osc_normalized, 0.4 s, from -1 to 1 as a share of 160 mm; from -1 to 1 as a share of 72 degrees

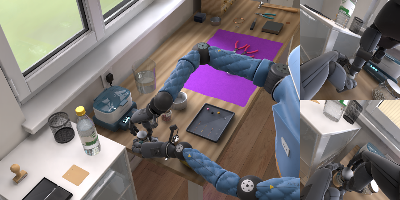R 669 -315 825, 0 0 -100, 82 -57 0, 43, tips 17 15 123, 26 76 125, 6 74 125, -13 40 59. L 669 -315 778, 16 -88 -44, -98 -18 0, 40, tips 15 -19 123, 26 -74 124, 6 -77 124, -13 -42 57. Camera 735 634 1847, -9 -74 -66, -97 21 -10

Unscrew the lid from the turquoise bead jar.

[0.000, 0.000, 0.000, 0.000, 0.000, 0.000, -0.10, 0.000, 0.000, 0.007, 0.001, 0.013, 0.000, 0.000, 0.023, 0.000, 0.001, -0.004, 0.048, 0.000, 0.000, 0.000, 0.000, 0.000, 0.000, 0.48, 0.006, 0.002, 0.000, 0.000, 0.000, 0.000, 0.000, 0.000, 0.000, -0.001, -0.011, -0.003]
